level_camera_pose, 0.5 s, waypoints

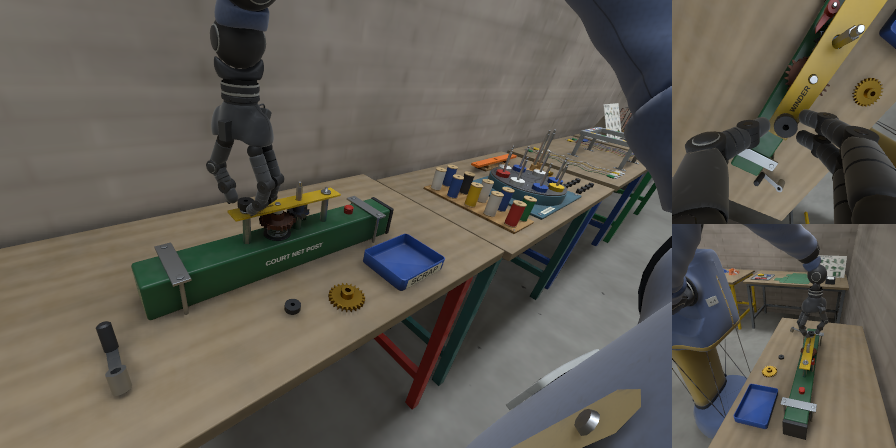R -144 289 550, 0 100 0, 92 0 -40, 36, tips 0 -30 176, 15 29 178, -15 28 178. Camera 472, 6 51 86, 99 -11 0
R464572388500600500592500460036t500500500i500500500m500500500

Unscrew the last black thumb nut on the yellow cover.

R464572388500600500516500401036
